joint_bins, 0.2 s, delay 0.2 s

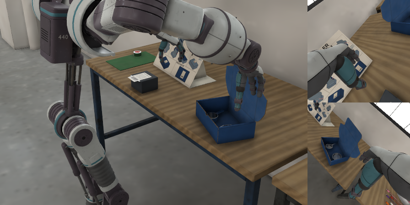R joints 51 119 -65 126 107 -25 -15, 382 -557 1107, 0 0 -100, 96 29 0, 119, tips 21 -14 151, 30 130 153, 6 131 155. L joints 69 63 -77 114 55 -48 28, 623 223 961, 1 0 -100, -86 52 -1, 81, tips 21 -7 154, 30 -109 155, 6 -108 155. Torso joints 558. Base. Camera -579 -1381 1741, 49 73 -47, 82 -57 -2

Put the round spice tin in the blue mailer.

128 128 128 128 128 128 128 255 128 128 128 128 128 128 128 128 128 126 137 130 120 131 134 130 174 128 128 128 128 128 128 128 128 128 128 128 128 128
